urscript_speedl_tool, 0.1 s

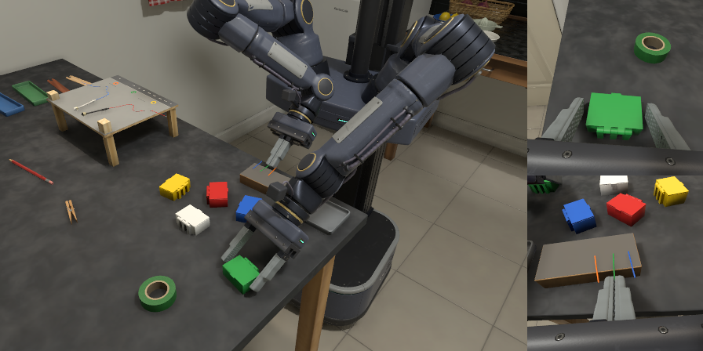R 36 575 830, -50 60 -62, -78 1 63, 0. L -24 580 497, -62 58 -52, -65 0 76, 74. Camera 603, 1 59 80, 100 -2 0

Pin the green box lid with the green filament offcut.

speedl(in_tool([0.101, -0.014, -0.034, 0.07, -0.01, -0.06]), a=5) # right
rq_move(255) # right
speedl(in_tool([0.063, -0.001, -0.069, -0.02, -0.01, 0.00]), a=5) # left
rq_move(177) # left
